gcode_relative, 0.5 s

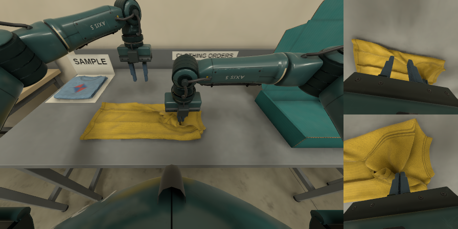R 426 -36 44, 19 -2 -98, 1 -100 2, 2. L 570 130 136, -3 0 -100, 1 -100 0, 36. Base. Head 0 45. Camera 111 0 380, 71 0 -71, 0 -100 0

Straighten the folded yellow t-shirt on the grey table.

T1 G91 G1 X-5.5 Y1.5 Z-7.2 A0.0 B0.0 C0.0 S1.6
